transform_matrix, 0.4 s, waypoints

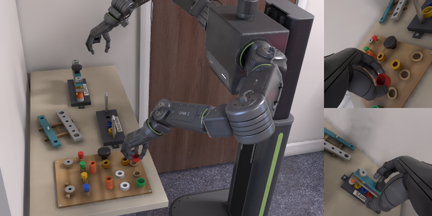R 494 -309 215, 0 0 -100, 100 0 0, 40, tips 13 13 104, 20 66 105, 5 66 105, -9 34 55, -18 32 50. L 455 179 67, 0 0 -100, -94 34 0, 20, tips 12 -22 104, 20 -55 105, 5 -55 105, -8 -33 51, -18 -33 46. Base. Camera 666 1125 856, -25 -81 -53, -96 27 4
right matrix: -0.004 1.000 0.005 0.494 1.000 0.004 -0.002 -0.309 -0.002 0.005 -1.000 0.215; gripper: 0.040; thumb: 0.013 0.013 0.104; index: 0.020 0.066 0.105; middle: 0.005 0.066 0.105; ring: -0.009 0.034 0.055; little: -0.018 0.032 0.050
left matrix: -0.336 -0.942 0.002 0.455 -0.942 0.336 -0.002 0.179 0.001 -0.003 -1.000 0.067; gripper: 0.020; thumb: 0.012 -0.022 0.104; index: 0.020 -0.055 0.105; middle: 0.005 -0.055 0.105; ring: -0.008 -0.033 0.051; little: -0.018 -0.033 0.046
base: 0.000 0.000 0.000

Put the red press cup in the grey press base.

right matrix: -0.004 1.000 0.004 0.494 1.000 0.004 0.000 -0.310 0.000 0.004 -1.000 0.214; thumb: 0.013 0.013 0.105; little: -0.017 0.032 0.050
left matrix: -0.338 -0.941 0.000 0.469 -0.941 0.338 0.000 0.081 0.000 0.000 -1.000 0.127; gripper: 0.005; thumb: 0.014 -0.035 0.101; index: 0.018 -0.047 0.103; middle: 0.005 -0.050 0.103; ring: -0.008 -0.033 0.049; little: -0.018 -0.034 0.044
